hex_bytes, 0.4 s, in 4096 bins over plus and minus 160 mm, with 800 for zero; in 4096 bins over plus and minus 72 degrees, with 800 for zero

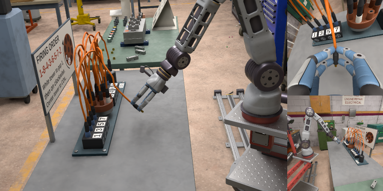R -75 656 1287, -70 69 -16, 5 28 96, 1, tips 19 -7 147, 18 10 147, -18 15 146, -18 -12 147. Base. Camera 773, -3 43 90, 100 8 0

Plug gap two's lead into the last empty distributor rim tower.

B7EA8282F8A09E36B5FFF800800800800800800800800800800800800800800800
